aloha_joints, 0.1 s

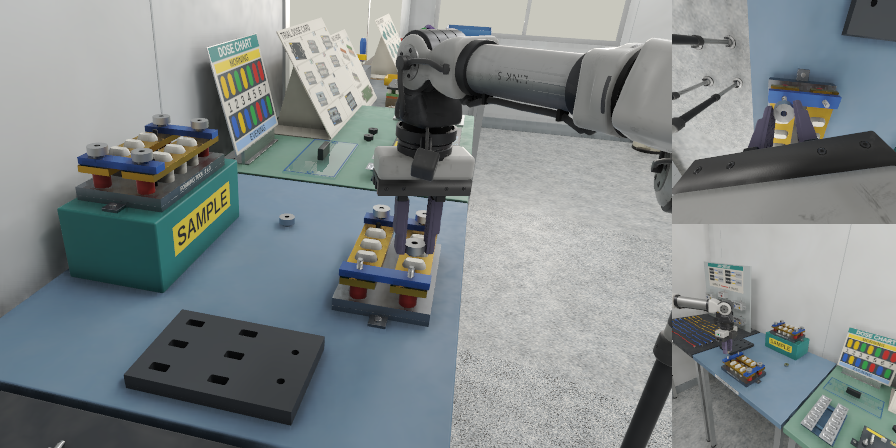R joints -79 110 78 129 67 87 -156, 585 64 111, -1 1 -100, 97 24 -1, 26. Torso joints 595. Base. Camera 596 683 429, 13 -89 -44, -99 -16 4
[-1.379, 1.920, 1.365, 2.257, 1.172, 1.518, -2.716, 0.24, 0.595, 0.000, 0.000, 0.000]

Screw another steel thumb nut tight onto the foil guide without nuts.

[-1.381, 1.910, 1.387, 2.273, 1.200, 1.496, -2.724, 0.00, 0.595, 0.000, 0.000, 0.000]
